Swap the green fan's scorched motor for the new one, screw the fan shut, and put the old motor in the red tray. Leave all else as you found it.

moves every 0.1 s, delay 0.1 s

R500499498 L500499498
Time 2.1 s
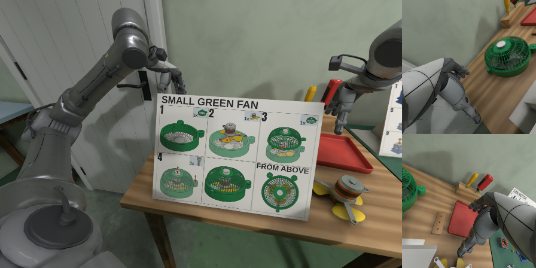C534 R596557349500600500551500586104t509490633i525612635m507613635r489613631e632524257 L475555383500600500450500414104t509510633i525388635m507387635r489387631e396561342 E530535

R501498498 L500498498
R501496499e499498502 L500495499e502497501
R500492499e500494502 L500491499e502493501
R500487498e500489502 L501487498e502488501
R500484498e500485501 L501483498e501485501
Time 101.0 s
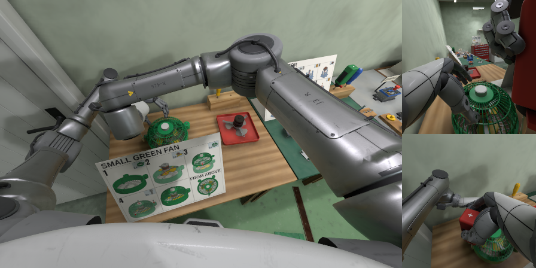C556 R434618346445579526542499591035t514524633i525575635m506576635r489573631e530550326 L451643370545578456411536473076t509508631i525416635m507416635r489415632e392605302 E505556

R549499464500509500500t505540485e518504505 L501492487502500502500t503478503
R555500475499510500500t504540485e525503507 L500494486502500502500t503482501
R558501488499510499500t504540485e530502507 L498493484502499503500
R559500498500509499500t504540485e535492508 L495490481502499503500
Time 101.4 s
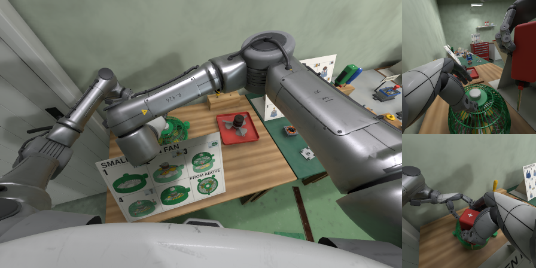C555 R454617336448579533553500585035t514524633i525575635m506576635r489573631e539550329 L450640365542581459409533474052t513484634i525416635m507416635r489415632e386605297 E505556

R557500509500509499500t504540485e534481507 L493488479502499502500
R555499520500510499500t504540485e536481506 L492486478503499502500
R549499531499510499500t504540485e540488504 L491486477503500503500e479492483
R543499539499509499500t504540485 L491486477502500503500
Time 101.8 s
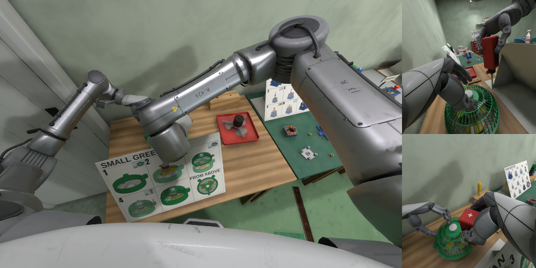C555 R476617344453579539563500577035t514524633i525575635m506576635r489573631e554543332 L446635357539585463408530474050t513482634i525416635m507416635r489415632e377603289 E505556

R539498544500509500500t504540485 L492487479502500502500
R538497545500509500500t504540485 L493488481502499502500
R539495543500509500500t504540485 L495491486
R541493542500509500500t504540485
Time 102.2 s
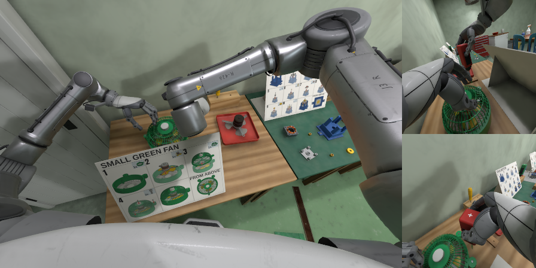C555 R491617362458579544572500569035t514524633i525575635m506576635r489573631e569541331 L443631350536587466408528474050t513482634i525416635m507416635r489415632e370600281 E505556

R542493541501509500500t504540485
R541493541501509500500t504540485
R541494540500509499500t504540485
R541493540500508499500t504540485
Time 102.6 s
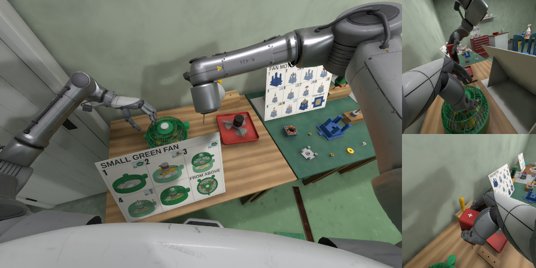C555 R508615380464579549580500560035t514524633i525575635m506576635r489573631e581538329 L443631349536587466408528474050t513482634i525416635m507416635r489415632e370600281 E505556

R542493539500508500500t504540485
R543493539501508500500t504540485
R544493538501508500500t504540485
R544494538501507500500t504540485
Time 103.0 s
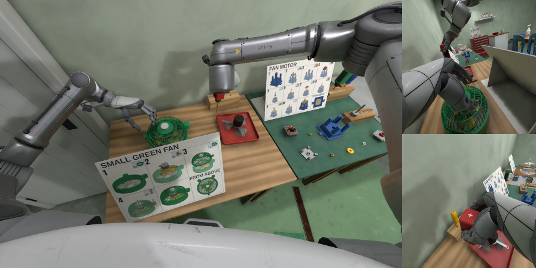C555 R525613397470579553586499550035t514524633i525575635m506576635r489573631e589537326 L443631349536587466408528474050t513482634i525416635m507416635r489415632e370600281 E505556

R543495538500507500500t504540485
R543495538500508500500t504540485
R537495541501508500500t504540485
R529495547501508500500t504540485
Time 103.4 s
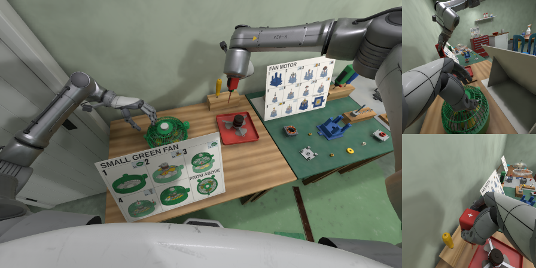C555 R542612414476580555591500541035t514524633i525575635m506576635r489573631e593539325 L442631349536587466408528474050t513482634i525416635m507416635r489415632e369600281 E505556

R515499550501509500500t504540485
R501503551501509500500t504540485
R494511537501507500500t504540485
R495517518t504540485
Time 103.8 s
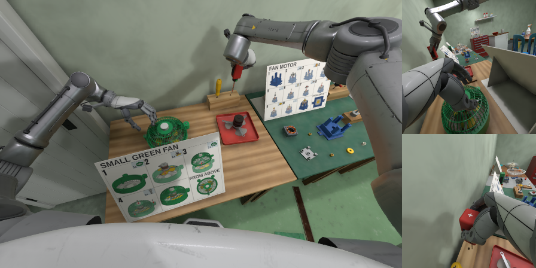C556 R546614434482580558595500530035t514524633i525575635m506576635r489573631e578546329 L442631349536587466408528474050t513482634i525416635m507416635r489415632e370600281 E505556

R499514504t504540485
R501506498t504540485
Rt504540485
Rt504540485
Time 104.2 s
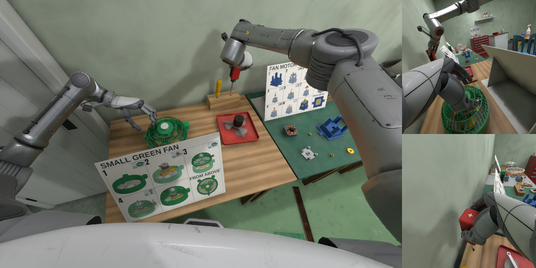C555 R545618435482579559596499529035t514524633i525575635m506576635r489573631e575549330 L443631349536587466408528474050t513482634i525416635m507416635r489415632e369600281 E505556

Rt504540485
Rt504540485
Rt504540485
R500496496t504540485 L500498498
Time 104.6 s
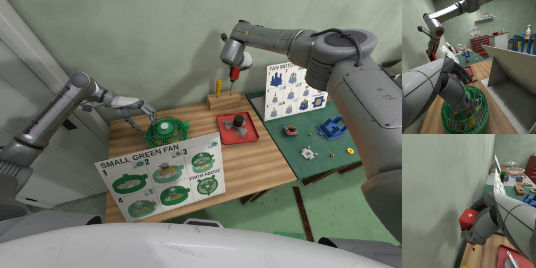C556 R545618435483579559596499529035t514524633i525575635m506576635r489573631e575549330 L443631349537587466408528474050t513482634i525416635m507416635r489415632e370600281 E505556

Rt504540485
Rt504540485
Rt504540485r500495499
Rt504540485 L501500499
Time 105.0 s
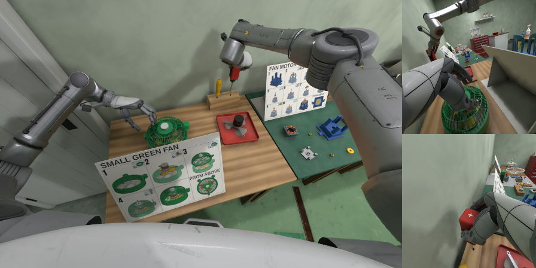C555 R545618435483579559596499529035t514524633i525575635m506576635r489573631e575549330 L442631349536587466408528474050t513482634i525416635m507416635r489415632e369600281 E505556

R502500498t503540485
R502504497500500499500t503540485r500494499
R502509497t503540485
R501513497t503540485
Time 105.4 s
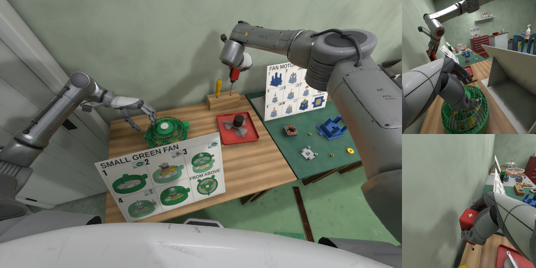C555 R545620435483579559596498529035t514524633i525575635m506576635r488573632e575550330 L442631349536587466408528474050t513482634i525416635m507416635r489415632e370600281 E505556

R501516498t503540485r501493498
R501522498t503540485
R501531497t503540485
R501541497t504540485r500494498
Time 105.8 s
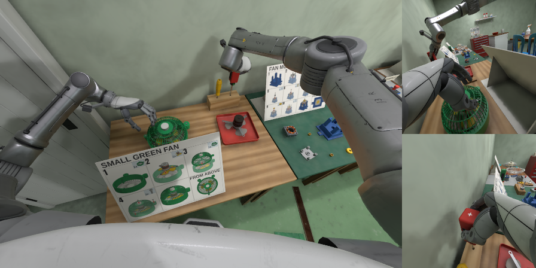C555 R546626436483579559596498530035t514524633i525575635m507576635r489573631e573555332 L442631350537587466408529474050t513482634i525416635m507416635r489415632e370600283 E505556

R501537502t504541485
R501513501t504541485
Rt504541485 L500497496
Rt504541484m500488496r500495499
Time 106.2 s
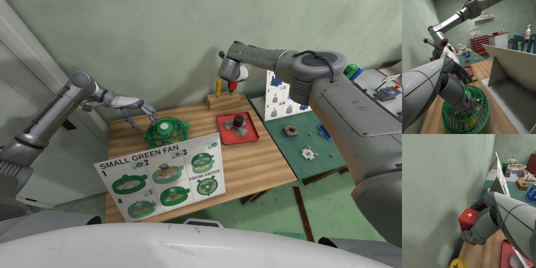C556 R545636435483579558596498530035t514524634i525575635m506576635r488573631e570560329 L442631349536587466408528474050t513482634i525416635m507416635r489415632e370600280 E505556

Rt504541484
Rt504541484
Rt504541484
R502498498t504541484
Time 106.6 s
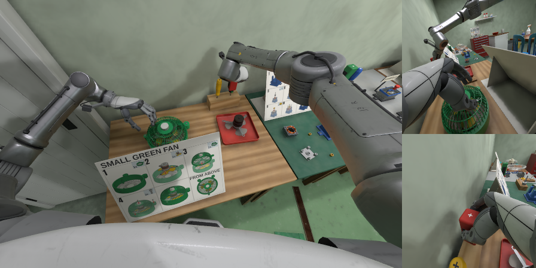C556 R545636435483579559596498529035t514524634i525575635m506576635r488573631e569561329 L442631349536587466408528474050t513482634i525416635m507416635r489415632e370600281 E505556

R503498498t504541484
Rt504541484
Rt504541484
Rt504541484
Rt504539486i498478493
R501499498t501520495i499489497m500494498r500497499
R501499497t500499500i499500500m500500501r500501500
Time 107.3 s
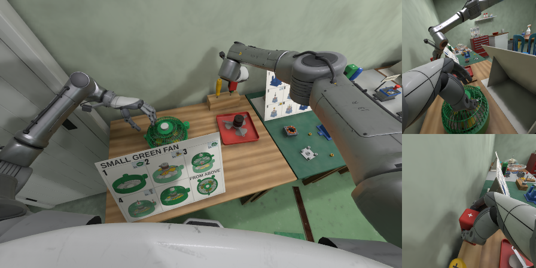C555 R546636435483579559596499529036t514524634i525575635m506576635r488573631e570561329 L442631349536587466408528474050t513482634i525416635m507416635r489415632e370600281 E505556

Ri500501500m500501500
R502499496r500501500
Rt500501500i500501500m500501500r500501500
R502499497t500500499i500501500m500502500r500502500
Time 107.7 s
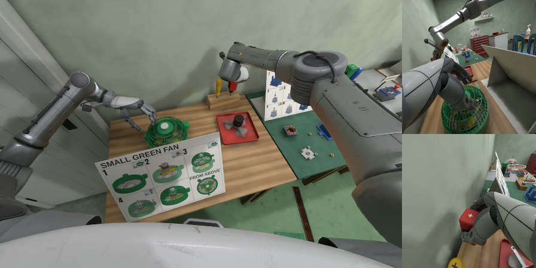C555 R546636435483579559596498529040t514521634i525577635m506577635r488575631e570560330 L442631349536587466408528474050t513482634i525416635m507416635r489415632e370600281 E505556

R502491495t499496500i499505500m500506500r500506500
R502479492t499493500i500510500m500509500r500510500
R504465488t499491500i500511500m500510500r500512500
R505456483t499492500i500510500m500510500r501512500
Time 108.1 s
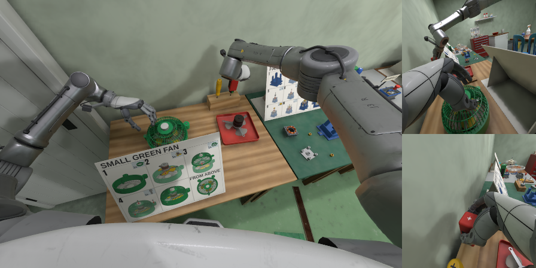C556 R547629432483579559596498529056t513515634i525586636m506586635r488585631e576554329 L442631349537586466408528474050t513482634i525416635m507416635r489415632e370600281 E505556

R507452479t499493500i500507500m500508500r501509500
R507454475m500504500
R507462476
R506472481r500501500
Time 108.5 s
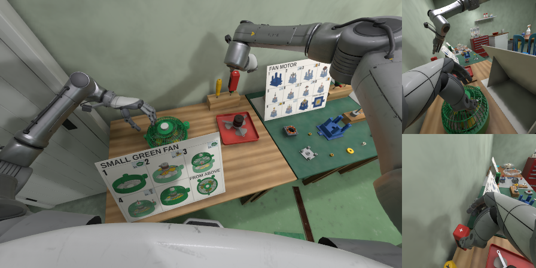C555 R549611423483579559596498529069t512508634i525593636m506594635r489593631e587540327 L442631349537587466408528474050t513482634i525416635m507416635r489415632e370600281 E505556

R504484488
R502492495
hold
R501499499
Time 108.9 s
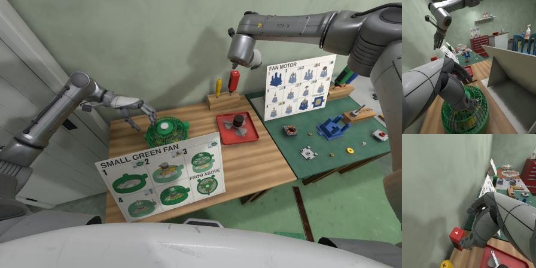C555 R550607421483579559596498529070t512508634i525593636m506594635r489594631e590537326 L442631349536587466408528474050t513482634i525416635m507416635r489415632e370600281 E505556

hold
hold
hold
R501498497
hold
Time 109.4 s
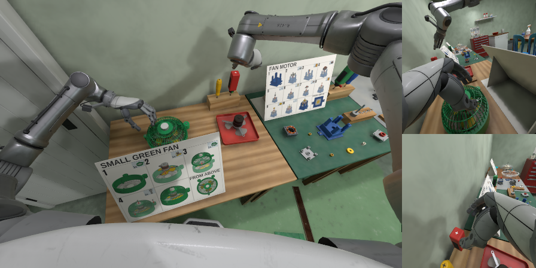C555 R550607420483579559596498529070t512508634i525593636m506594635r489594631e590537326 L442631349536587466408528474050t513482634i525416635m507416635r489415632e370600281 E505556

R501499498
hold
hold
hold
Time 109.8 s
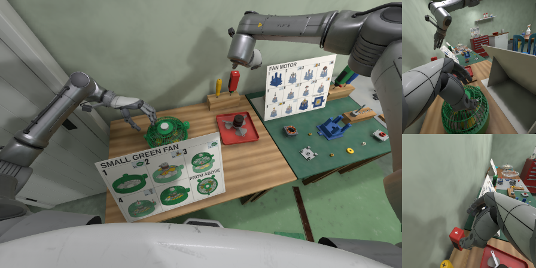C555 R550607420483579559596498529070t512508634i525593636m506594635r489594631e590537326 L442631349536587466408528474050t513482634i525416635m507416635r489415632e370600281 E505556

hold
hold
hold
hold
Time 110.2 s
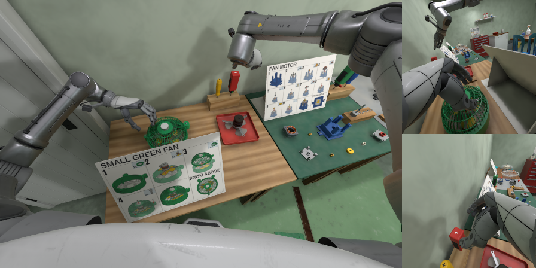C555 R550607420483579559596498529070t512508634i525593636m506594635r489594631e590537326 L442631349536587466408528474050t513482634i525416635m507416635r489415632e370600281 E505556

done
